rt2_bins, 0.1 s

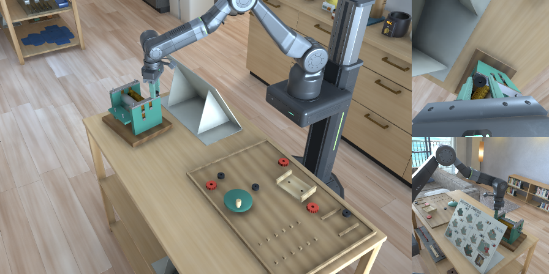R 670 -239 181, 0 -1 -100, 73 68 0, 35. Base. Camera 1235 1060 1073, -41 -66 -63, -85 53 0

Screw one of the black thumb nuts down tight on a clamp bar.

0 128 128 128 128 128 129 206 128 128 128
